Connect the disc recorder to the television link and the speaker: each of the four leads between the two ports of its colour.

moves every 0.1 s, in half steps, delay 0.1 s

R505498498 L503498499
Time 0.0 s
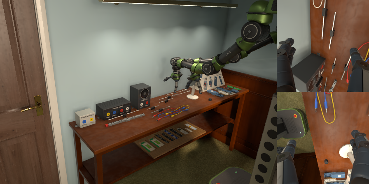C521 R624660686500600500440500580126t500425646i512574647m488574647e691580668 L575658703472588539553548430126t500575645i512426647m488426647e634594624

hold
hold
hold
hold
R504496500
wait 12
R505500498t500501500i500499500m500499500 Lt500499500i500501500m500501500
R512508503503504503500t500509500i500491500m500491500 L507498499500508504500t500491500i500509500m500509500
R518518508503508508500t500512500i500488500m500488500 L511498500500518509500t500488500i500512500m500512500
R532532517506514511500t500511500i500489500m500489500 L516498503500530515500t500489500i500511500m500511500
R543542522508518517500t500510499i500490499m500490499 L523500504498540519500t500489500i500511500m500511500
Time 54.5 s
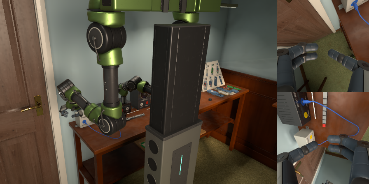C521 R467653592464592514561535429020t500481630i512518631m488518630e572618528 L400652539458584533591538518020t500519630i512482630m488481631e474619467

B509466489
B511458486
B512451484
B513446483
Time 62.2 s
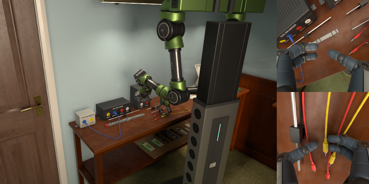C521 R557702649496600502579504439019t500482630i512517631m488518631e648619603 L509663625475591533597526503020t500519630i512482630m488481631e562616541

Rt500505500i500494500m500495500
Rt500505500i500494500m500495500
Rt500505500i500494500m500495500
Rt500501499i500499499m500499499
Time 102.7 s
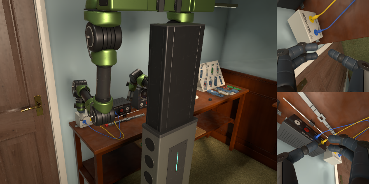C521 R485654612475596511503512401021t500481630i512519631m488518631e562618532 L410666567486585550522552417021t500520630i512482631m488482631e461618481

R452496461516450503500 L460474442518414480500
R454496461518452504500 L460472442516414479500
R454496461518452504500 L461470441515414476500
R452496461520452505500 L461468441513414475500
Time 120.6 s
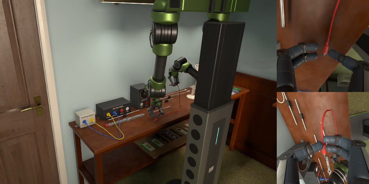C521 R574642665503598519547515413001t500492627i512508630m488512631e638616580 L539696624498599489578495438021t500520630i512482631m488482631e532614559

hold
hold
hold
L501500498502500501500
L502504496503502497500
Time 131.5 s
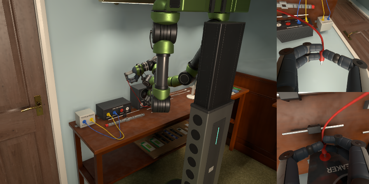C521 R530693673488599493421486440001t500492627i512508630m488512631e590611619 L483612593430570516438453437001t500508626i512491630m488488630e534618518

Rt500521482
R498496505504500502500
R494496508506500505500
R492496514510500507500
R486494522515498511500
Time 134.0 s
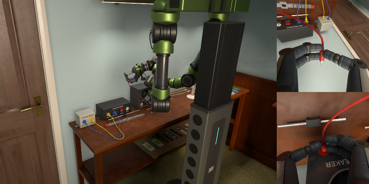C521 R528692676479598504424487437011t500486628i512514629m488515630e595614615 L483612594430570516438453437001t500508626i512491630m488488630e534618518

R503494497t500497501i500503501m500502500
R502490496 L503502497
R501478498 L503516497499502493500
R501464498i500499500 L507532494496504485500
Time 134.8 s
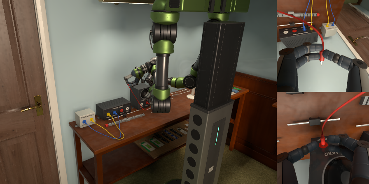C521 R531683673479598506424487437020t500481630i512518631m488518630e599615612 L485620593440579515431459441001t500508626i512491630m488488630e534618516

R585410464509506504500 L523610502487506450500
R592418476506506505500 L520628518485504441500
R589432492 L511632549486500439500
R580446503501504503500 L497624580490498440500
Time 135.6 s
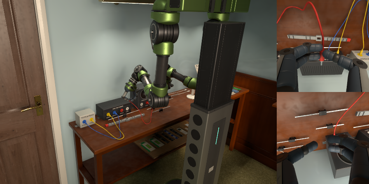C521 R555662670475596511421487440020t500481630i512518631m488518630e620619598 L487659610495600504417498444001t500508626i512491630m488488630e532619534

R553472509502502501500 L469604593501496470500
R549474509 L471610579502496477500
R542478508 L474612556
R538480508501502498500 L482606536
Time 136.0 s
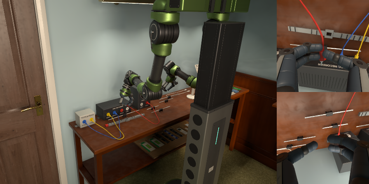C521 R563657671475596512421487440020t500481630i512518631m488518630e623619595 L482676626513599504419513442001t500508626i512491630m488488630e524615553

R532484506501502498500 L487590518
R529484504 L492568507
R522490501 L497540503
L501520498
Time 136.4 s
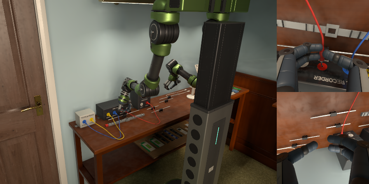C521 R569655673476596512420487441020t500481630i512518631m488518630e625619593 L480691630514599504420514442001t500508626i512491630m488488630e520613560

hold
R501498498
hold
hold
hold
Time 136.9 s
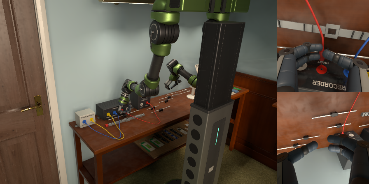C521 R570654673476596512420488441020t500481630i512518631m488518630e625619593 L480692630514599505420514442001t500508626i512491630m488488630e520613560

hold
L498500499
L497500503
L494500504
L494500504498500499500
L493500506
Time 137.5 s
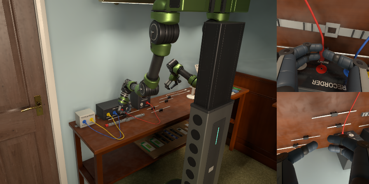C521 R570654673476596512420488441020t500481630i512518631m488518630e625619593 L479693630514599505420514442001t500508626i512491630m488488630e520612561

L493500506
L492500507
L491498509
L493498510
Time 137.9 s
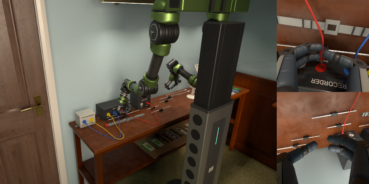C521 R569654673476596512420488441020t500481630i512518631m488518630e625619593 L478693631514599504420514442001t500508626i512491630m488488630e518611563

L494498508
L494498508504500502500
L492498507
L495498506
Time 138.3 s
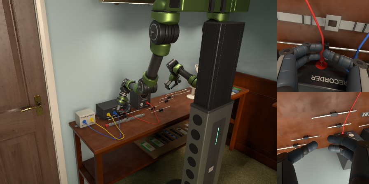C521 R569654673476596512420488441020t500481630i512518631m488518630e625619593 L477693633514599505420514442001t500508626i512491630m488488630e517610565

hold
L496498505502500501500
hold
hold
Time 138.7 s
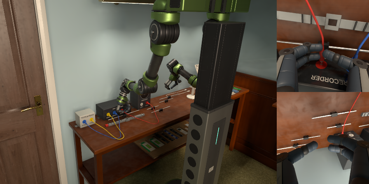C521 R570654673476596512420488441020t500481630i512518631m488518630e625619593 L476693633514599505420514442001t500508626i512491630m488488630e517610565

L501500498500500500500
L501498498
hold
hold
hold
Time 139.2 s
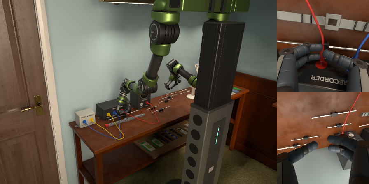C521 R569655673476596512420488441020t500481630i512518631m488518630e625619593 L476693633513599505420514442001t500508626i512491630m488488630e517610565

hold
L495498506501500503500
L490498513506500505500
L484496521511504509500
L479494526515506511500
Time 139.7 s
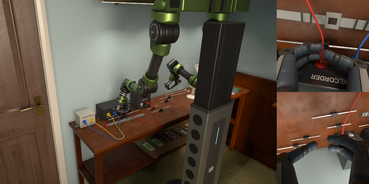C521 R570654673476596512420488441020t500481630i512518631m488518630e625619593 L476693634512599507420514442001t500508626i512491630m488488630e517610565

L475490530513506510500
L473488536512504508500
L473488536
hold
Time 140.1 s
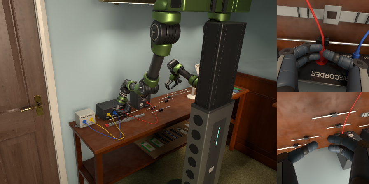C521 R570654672476596513420488441020t500481630i512518631m488518630e625619593 L474693636508599512417513445001t500508626i512490630m488489631e518611564

hold
L482494525
L491496516
L498498504
L501500503
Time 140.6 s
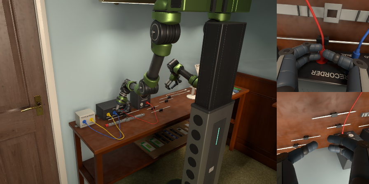C521 R570654672476596513420488441020t500481630i512518631m488518630e625619593 L474693636508599513417513445001t500508626i512490630m488489631e518611564

hold
hold
hold
hold
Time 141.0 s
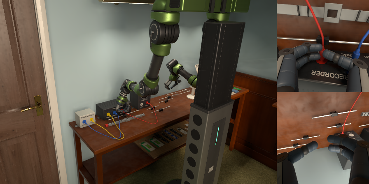C521 R569654673476596512420488441020t500481630i512518631m488518630e625619593 L474693636507599513417513445001t500508626i512490630m488489631e519612562

L502498501t500482485i500517489m500519487
L503498497t500492494i500507495m500509493
L503496497t500506502i500496500m500498499
Lt500511504i500491501m500493500
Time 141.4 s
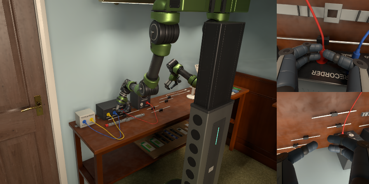C521 R569654673476596512420488441020t500481630i512518631m488518630e625619593 L474693636507599513417513446002t500509626i512490629m488489631e519612562

L503496497t500512504i500490501m500492500
L504496495t500510503i500493501
L502494496t500503500i500498500m500498500
R502498496 L502490496
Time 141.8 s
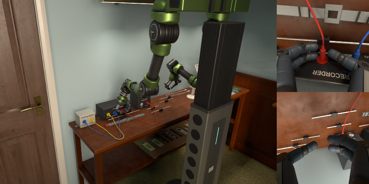C521 R570654673476596512420488441020t500481630i512518631m488518630e625619593 L475692635507599514417513446022t500520630i512481630m488482630e520612561

R510498492504508502500 L501478498
R520498485507516503500 L501464498t500499500
R530498478511524505500 L514448489499504502500
R538498474513530506500 L530436476500510504500
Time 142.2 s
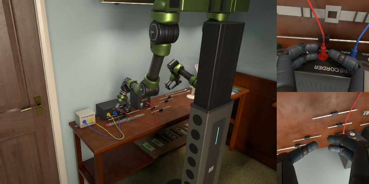C521 R571654672476596516417488445020t500481630i512518631m488518630e626618591 L475688635507599514417513446020t500520629i512482630m488482630e520613560

R545496468515536507500 L551422466503524508500
R555496461516542507500 L563412463506538511500
R564496456520548509500 L573406470511554518500
R570496453524554511500 L578404478516566523500
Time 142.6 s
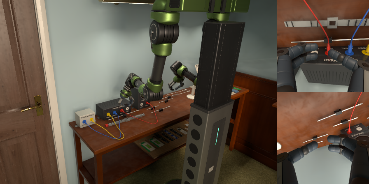C521 R579654667477593529408488462020t500481630i512518631m488518630e633617584 L483676631504599515409510459020t500519629i512482630m488482630e525616551

R572494452524556511500 L579408485522574525500
R572494452523554513500 L577412491525578527500
R572494453523554513500 L574418496526578529500
R571494455523552513500 L573420498526578529500
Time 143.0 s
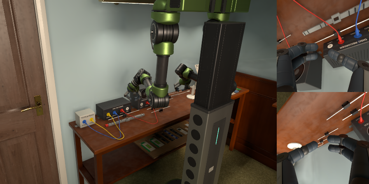C521 R590653659482586547402485490020t500481630i512518631m488518630e645613575 L495661629498597526400499499020t500519629i512482630m488482630e533619533

R571494455523552513500 L573420498525578531500
R570494457522550514500 L572422500527576532500
R565494459520546514500 L568428500526570529500
R558494465518540513500 L560438499523560526500
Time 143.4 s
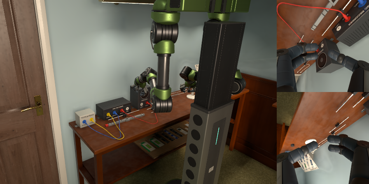C521 R602652653492578561404477516020t500481630i512518631m488518630e657607570 L507648629496591541411479539020t500519629i512482630m488482630e535618517

R546496471514532508500 L547450499519548522500
R534496478510524507500 L536464499515536516500
R521498488 L522478501509522509500
R510500493504508502500 L511490500
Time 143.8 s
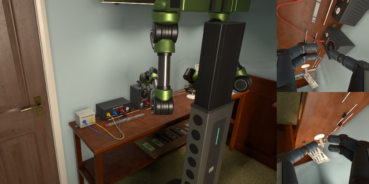C521 R610651648499573568410471531020t500481630i512518631m488518630e665602568 L515640629498586551427464558020t500519629i512482630m488482630e535616507

R503500499
hold
hold
hold
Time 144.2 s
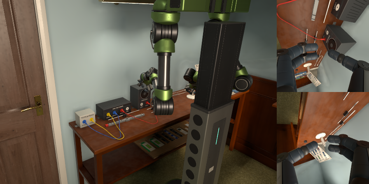C521 R610651648501572569410470533020t500481630i512518631m488518630e666602568 L515639629498585552429462560020t500519629i512482630m488482630e535616506

hold
hold
R498500499 L498500499
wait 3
B500499500
B501494500
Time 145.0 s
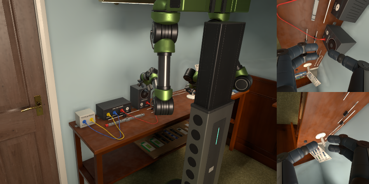C521 R610651648501572569410470533020t500481630i512518631m488518630e666602568 L515639629499585552429462560020t500519629i512482630m488482630e536616506

R501500498 B502488500
B504481500
L505500504499500502500 B505475500
B506469500
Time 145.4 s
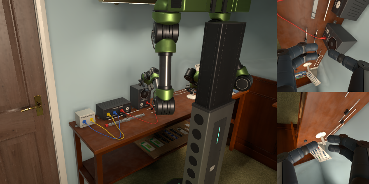C521 R613651651501572569410470533020t500481630i512518631m488518630e669602572 L518639632499585552429462560020t500519629i512482630m488482630e539616509

B506464500
B508459500
L502500501 B509455500
B509450500
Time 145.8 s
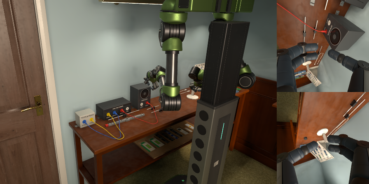C521 R624651663501572569410470533020t500481630i512518631m488518630e680602584 L529639645498585552429462560020t500519629i512482630m488482630e549616521

B510446500
B511442500
B512439500
B512436500
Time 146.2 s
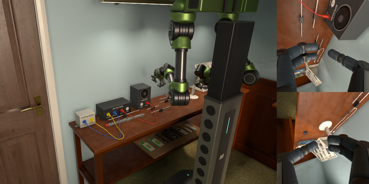C521 R639651681501572569410470533020t500481630i512518631m488518630e695602602 L544640663498585552429462560020t500519629i512482630m488482630e565616539

B512435500
B512434500
B513433500
B513432500
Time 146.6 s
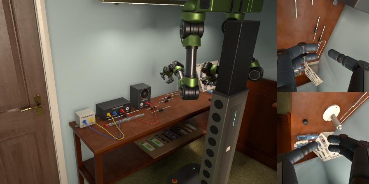C521 R659651703501572569410470533020t500481630i512518631m488518630e715602623 L564640685498586552429462560020t500519629i512482630m488482630e584616561

B513433500
B512434500
B512436500
B512438500
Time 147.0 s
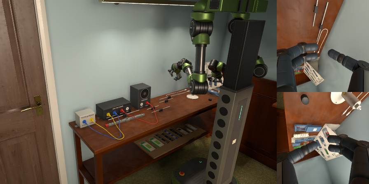C521 R679651726501572569410470533020t500481630i512518631m488518630e735602646 L584640708498586552429462560020t500519629i512482630m488482630e604616584

B511441500
B510444500
B510448500
B509452500
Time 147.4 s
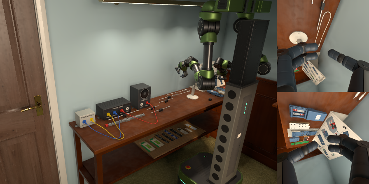C521 R697652746501572569410470533020t500481630i512518631m488518630e753602666 L602640728498586552429462560020t500519629i512482630m488482630e622616604

B508457500
B507462500
B506467500
B505473500
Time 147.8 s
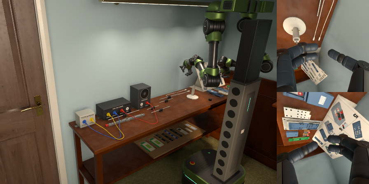C521 R710652761501572569410470533020t500481630i512518631m488518630e766602681 L615640743498586552429462560020t500519629i512482630m488482630e635616619

B504479500
B503485500
B502491500
hold
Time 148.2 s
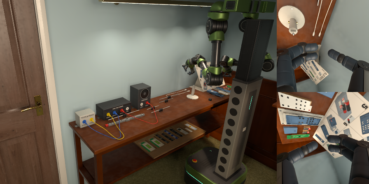C521 R717652769501572569410470533020t500481630i512518631m488518630e772602689 L622640750498586552429462560020t500519629i512482630m488482630e642616626

hold
L504514511496502500500
L515530531488506501500
L527552556479508502500
